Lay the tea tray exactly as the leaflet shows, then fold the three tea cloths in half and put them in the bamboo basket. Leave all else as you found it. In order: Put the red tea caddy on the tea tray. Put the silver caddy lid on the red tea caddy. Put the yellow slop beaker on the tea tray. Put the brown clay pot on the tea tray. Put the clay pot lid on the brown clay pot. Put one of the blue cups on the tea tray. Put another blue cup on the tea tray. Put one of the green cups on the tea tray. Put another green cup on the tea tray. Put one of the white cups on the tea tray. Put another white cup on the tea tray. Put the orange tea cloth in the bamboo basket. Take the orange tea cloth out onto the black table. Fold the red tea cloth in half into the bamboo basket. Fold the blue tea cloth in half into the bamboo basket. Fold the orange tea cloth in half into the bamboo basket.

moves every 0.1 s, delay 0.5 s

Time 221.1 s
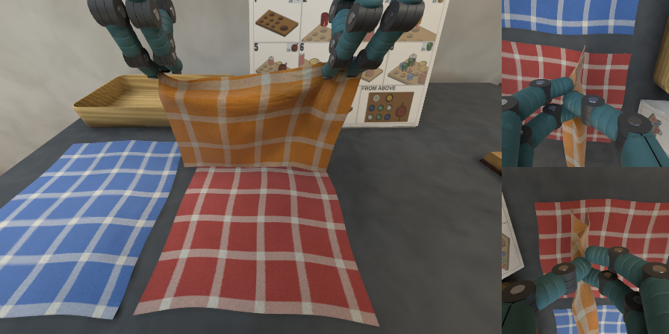C546 R517509304500600500500500400000t500496642i512508643m488502647e588463286 L469509306499600499499501600000t500489639i512481645m488491644e398461286 E500546

B500517499
B501513499
B501510500
B500507501
L500500500
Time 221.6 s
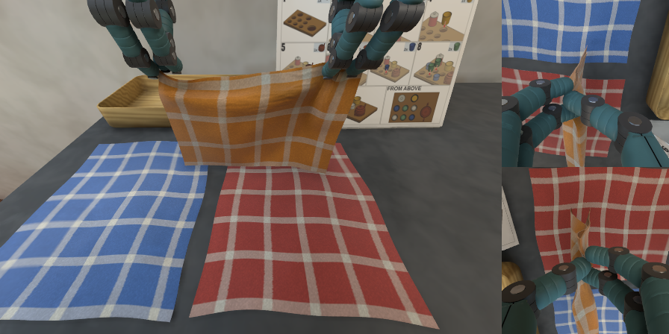C546 R523513305500600500500500400000t500496642i512508643m488502647e594467286 L475513307499600499499501600000t500489639i512481645m488491644e404465288 E500546

hold
B500501499
B500502499
B500503500
B500504501
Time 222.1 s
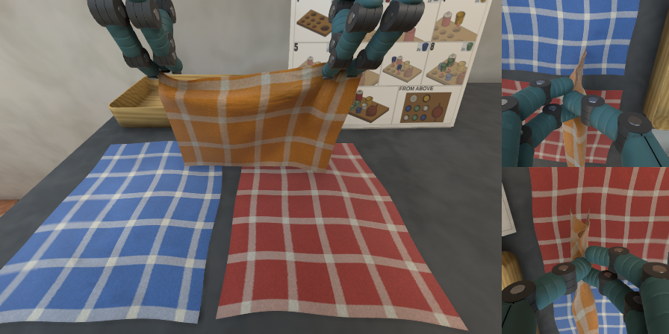C546 R525513301500600500500500400000t500496642i512508643m488502647e596468282 L477514303499600499499501600000t500489639i512481645m488491644e406466282 E500546

B501505500
B501505500
B500506500
B500507500
B500508500
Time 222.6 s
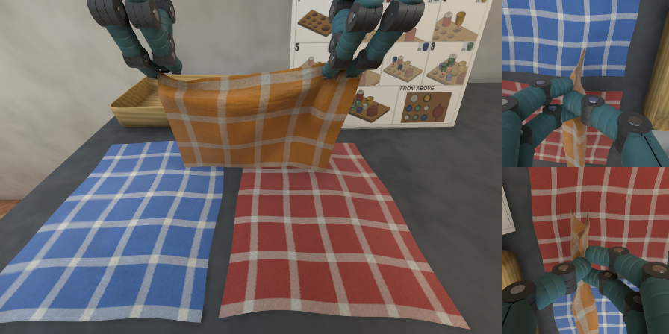C546 R525513301500600500500500400000t500496642i512508643m488502647e596468283 L477513303499600499499501600000t500489639i512481645m488491644e406466282 E500546

B500508500
B500509500
B500509500
B501510500
B501510500
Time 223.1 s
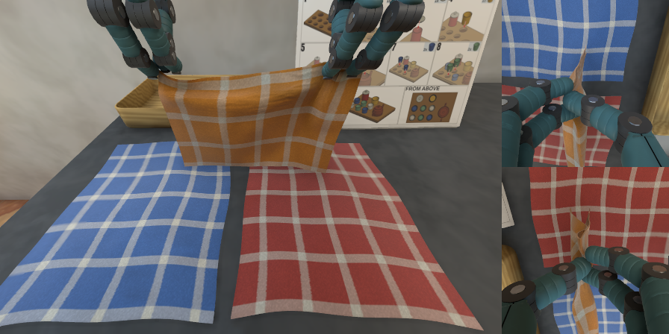C546 R526514306500600500500500400000t500496642i512508643m488502647e597469288 L478514308499600500499500600000t500489639i512481645m488491644e406466288 E500546

B500510500
B500510500
B500510500
B500511500
B500511500
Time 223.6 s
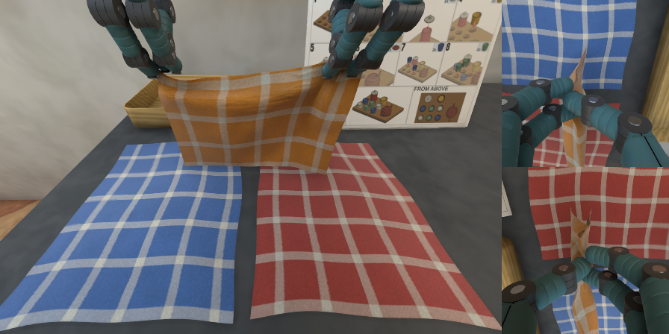C546 R524513302500600500500500400000t500496642i512508643m488502647e595467283 L477513305499600500499500600000t500489639i512481645m488491644e405465285 E500546

B501510500
B501510500
B500510500
B500510500
B500509500
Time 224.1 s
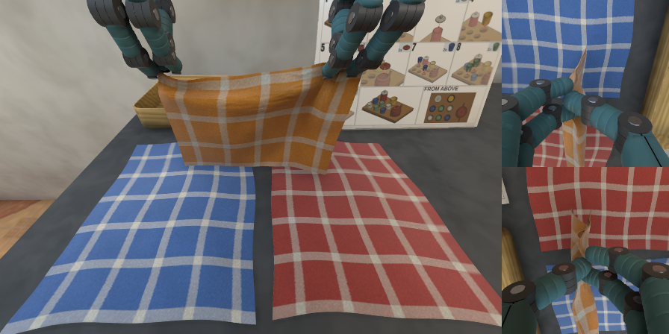C545 R522514301500600500500500400000t500496642i512508643m488502647e593468283 L474514304499600499499501600000t500489639i512481645m488491644e403466284 E500546

B500508500
B500508500
B501507500
B501506500
B500506500
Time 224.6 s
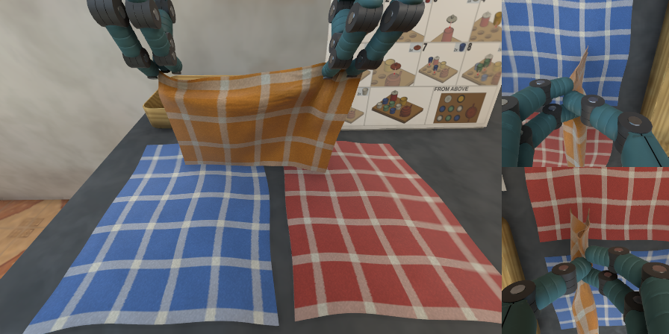C545 R524511302500600500501500400000t500496642i512508643m488502647e596466284 L476511303499600500498500600000t500489639i512481645m488491644e406463283 E500546

B500505500
B500504500
B500503500
B500503499
hold
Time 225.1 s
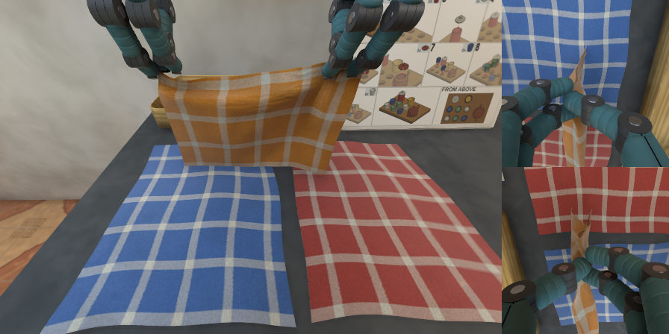C546 R524512302500600500501500400000t500496642i512508643m488502647e595467284 L476512304499600499498501600000t500489639i512481645m488491644e405464283 E500546

hold
hold
hold
hold
hold
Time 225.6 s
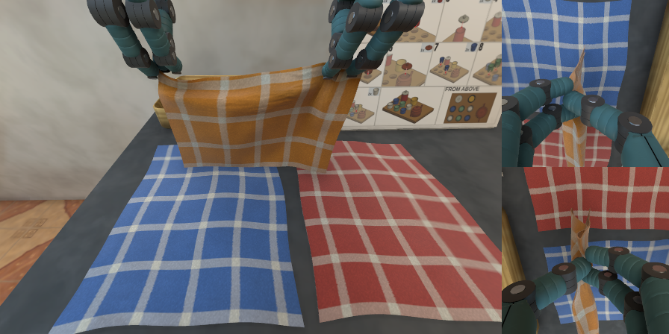C546 R525512302500600500501500400000t500496642i512508643m488502647e596467284 L477512304499600499498501600000t500489639i512481645m488491644e406464283 E500546

hold
hold
hold
hold
hold
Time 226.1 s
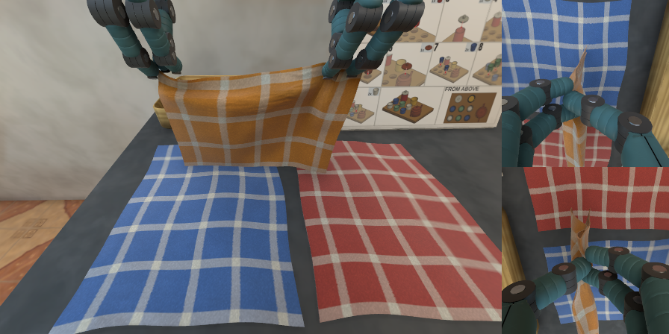C546 R525512302500600500501500400000t500496642i512508643m488502647e596467284 L477512304499600499498501600000t500489639i512481645m488491644e406464283 E500546

hold
hold
hold
hold
hold
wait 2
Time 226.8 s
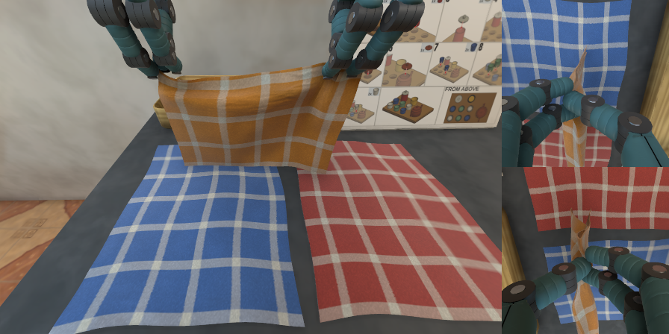C546 R525512302500600500501500400000t500496642i512508643m488502647e596467284 L477512304499600499498501600000t500489639i512481645m488491644e406464283 E500546

hold
R500498500 L500498500
Re500502504 Le499502504
R500498500e501506508 L500498500e499506508
R500500500500500500500e501511512 Le499511511
Re500511513 L500497501501500500500e500511513
Re499513514 L500498500e500513514
Re498513514 Le501514513
R501498500e498513513 Le502514512
Re497513511 L500499500e503512511
R500500500e497512510 Le503511509
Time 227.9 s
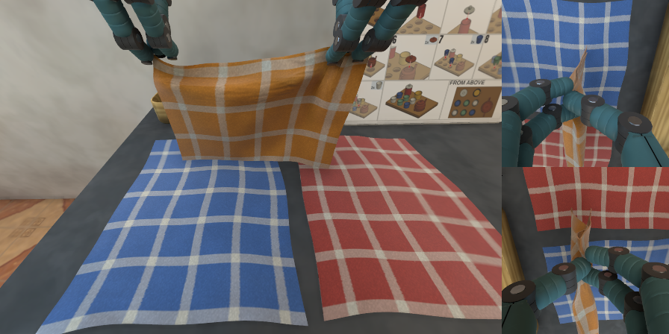C546 R525510301500600500499500400000t500496642i512508643m488502647e597469286 L478510303499600499500501600000t500489639i512481645m488491644e406466288 E500546

R500500500e497508507 L500500500e502509507
R500501500e498506505 L500501500e502507504
Re498504502
hold
hold
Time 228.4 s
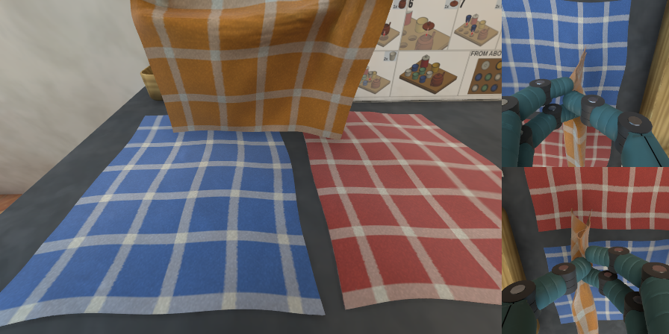C546 R521496304500600500499500400000t500496642i512508643m488502647e590462296 L472496306499600500499500600000t500489639i512481645m488491644e402460297 E500546

hold
hold
hold
E500492
E500469
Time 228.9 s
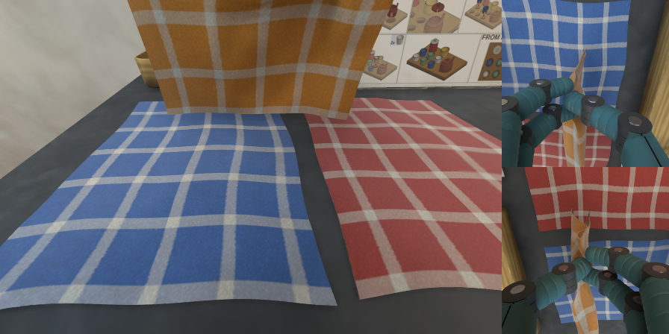C545 R526487306500600500500500400000t500496642i512508643m488502647e595455299 L478487308499600500499500600000t500489639i512481645m488491644e407453300 E500546

E500440
E500421
E500422
E500444
hold
hold
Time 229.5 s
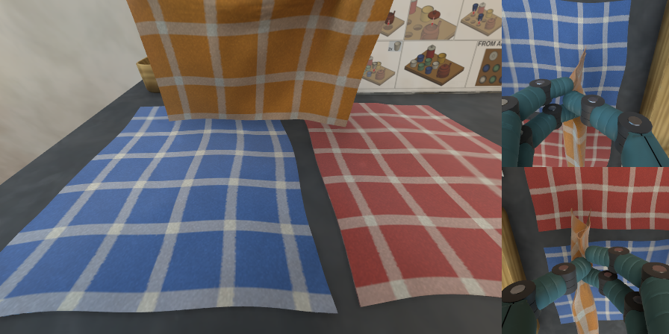C545 R526489303500600500500500400000t500496642i512508643m488502647e595457297 L478489305499600500498500600000t500489639i512481645m488491644e408454297 E500542

hold
hold
hold
hold
R499500502e500496500 L500500502
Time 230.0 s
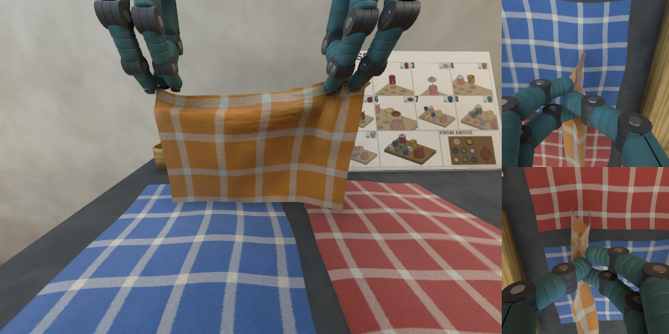C524 R522495302500600500500500400000t500496642i512508643m488502647e592463296 L474495304499600500499500600000t500489639i512481645m488491644e404460296 E500523

R499500504e501492500 L499500505e498494499
R498500507e501492500 L498500507e496490498
R498500510501500500500e499492500 L497500509501500500500e496491497
R497500512e499489499 L497500512e496489497
R496501515501500500500e499486499 L497500515501500500500e496487497
R496500518502500500500e498485500 L496500518502500500500e497487497
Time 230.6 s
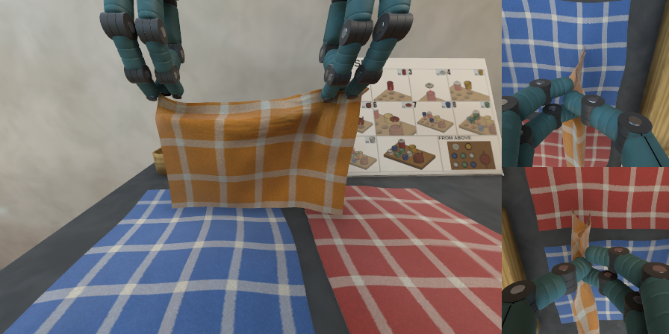C522 R522495303500600500500500400000t500496642i512508643m488502647e592461296 L474495305499600500499500600000t500489639i512481645m488491644e404460296 E500523

R496500520502500500500e497486500 L496500520502500500500e496487497
R495500522502500500500e494492502 L495500522502500499500e498492498
R494500523503499500500e493497503 L494500524503500499500
R494501524 L494501525503500500500
R494500525502500500500 L495500525
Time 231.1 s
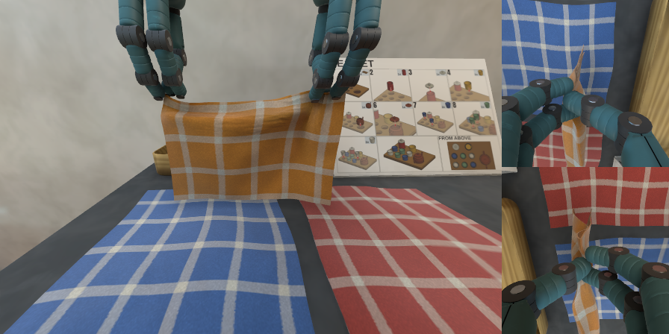C522 R520495311500600502500502400000t500496642i512508643m488502647e591455296 L472495313499600502499498600000t500489639i512481645m488491644e402453294 E500523

R495501525503500500500 L495501524502501500500
R495502525503500501500 L495501525503501500500
R495504525503500501500 L495503525503500500500
R496506525503500500500 L496505525503500500500
R497508524504500500500 L497507524504500500500
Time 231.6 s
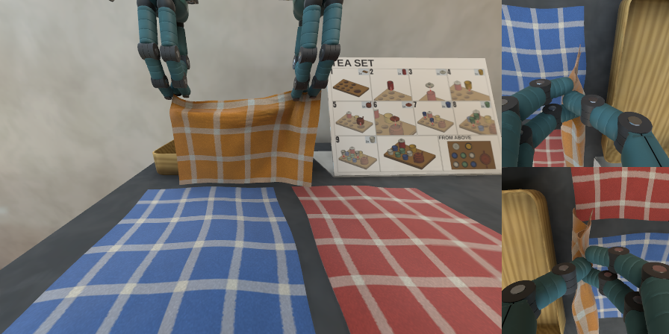C522 R517495324500600506501506400000t500496642i512508643m488502647e586453298 L469495326500600505499495600000t500489639i512481645m488491644e402451294 E500523

R497509523505500500500 L498509523505500500500
R498511523505500500500 L498510523505500500500
R499513522505500500500 L499512522505500500500
R500514521505500500500 L500513522505500500500
R500514521505500500500 L500514521505500500500
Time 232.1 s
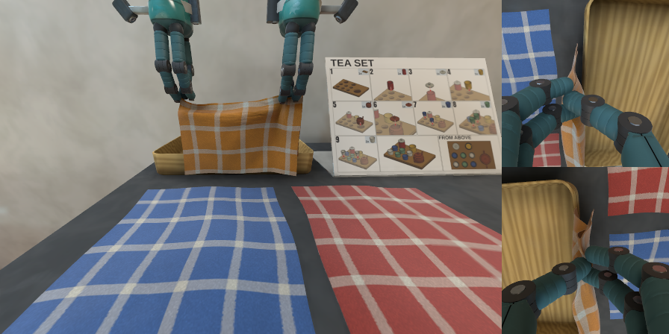C522 R515498338500599511501511401000t500496642i512508643m488502647e581454300 L467497340500599511500489599000t500489639i512481645m488491644e404453295 E500523

R499514521505500500500 L499514521505500500500
R499515521505500500500 L500515521505500500500
R500515521504500500500 L500515521505500500500
R500515521504500501500 L500515521504500500500
R500515521505500501500 L500515521504500500500
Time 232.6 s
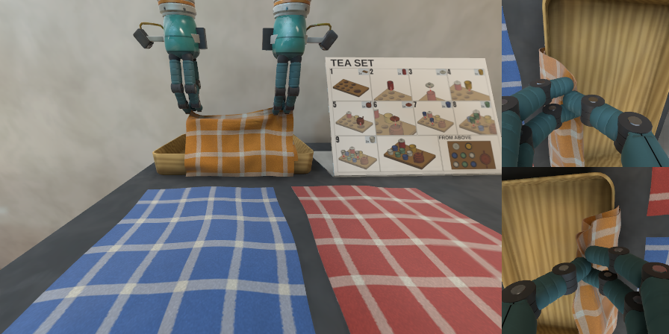C522 R514505350500598520501520402000t500497642i512508643m488502647e578458301 L467504352500598520500480598000t500489639i512481645m488491644e407457297 E500523

R500515521505500500500 L500515520505500500500
R500515520504500500500 L500514519505500500500
R500514518504500500500 L499514519504500500500
R500513517504500500500 L500513518504500500500
R499512516504500500500 L500512516504500500500
